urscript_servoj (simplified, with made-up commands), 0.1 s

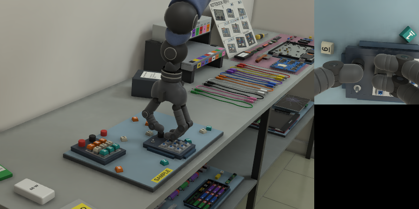R joints 110 6 -126 111 -52 6 12, 634 81 43, 3 1 -100, -100 2 -3, 12, tips 0 -16 153, 15 19 160, -15 18 160. Torso joints 684. Base. Camera 38 1236 654, 44 -82 -37, -86 -50 7
servoj([1.9191, 0.1019, -2.2077, 1.9369, -0.9012, 0.0962, 0.2135])
rq_move(235)
set_thumb([0.000, -0.016, 0.153])
set_index([0.015, 0.019, 0.160])
set_middle([-0.015, 0.018, 0.160])
set_torso([0.684])
set_base([0.000, 0.000, 0.0000])

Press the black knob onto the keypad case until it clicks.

servoj([1.9323, 0.1011, -2.2009, 1.9238, -0.9039, 0.1390, 0.2320])
rq_move(220)
set_thumb([0.000, -0.024, 0.163])
set_index([0.015, 0.019, 0.161])
set_base([0.000, 0.000, 0.0003])
